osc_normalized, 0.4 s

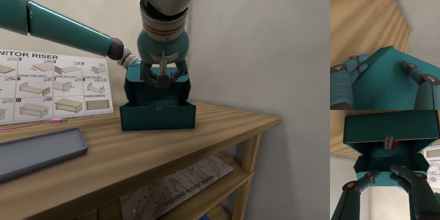R 502 -13 148, 88 -1 -47, 0 100 -3, 21, tips 0 -19 145, 12 19 147, -12 18 146. L 638 -18 105, -1 -75 -66, -47 -58 66, 77, tips 0 46 145, 12 -47 147, -12 -48 146. Base. Head -3 13. Camera 188 -4 135, 97 -5 -23, -5 -100 0

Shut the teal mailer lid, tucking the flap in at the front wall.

[0.016, -0.002, -0.126, -0.008, 0.216, 0.020, 0.64, 0.000, 0.000, 0.000, 0.000, 0.000, 0.000, 0.000, 0.000, 0.000, -0.037, 0.010, -0.019, 0.043, -0.204, -0.034, -0.04, 0.000, -0.042, 0.000, 0.000, 0.049, 0.000, 0.000, 0.032, 0.004, 0.000, 0.000, 0.000, 0.000, 0.000]
